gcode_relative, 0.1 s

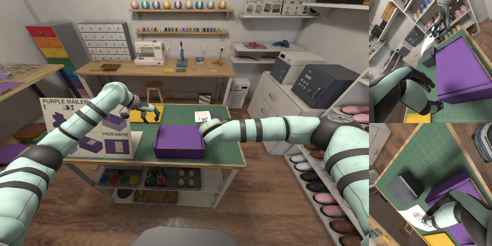R 566 -63 176, 99 13 -6, -6 0 -100, 0, tips 13 35 104, 14 43 105, 5 37 55. L 558 188 175, 3 0 -100, -51 86 -2, 31, tips 13 -18 104, 18 -61 105, 3 -61 105. Base. Head 3 41. Camera 104 6 601, 72 4 -69, 5 -100 0

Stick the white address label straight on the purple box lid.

T1 G91 G1 X-12.9 Y17.8 Z-0.2 A-0.1 B1.2 C0.4 S0.0
T2 G91 G1 X5.1 Y-17.3 Z-4.4 A0.0 B0.1 C0.3 S30.7
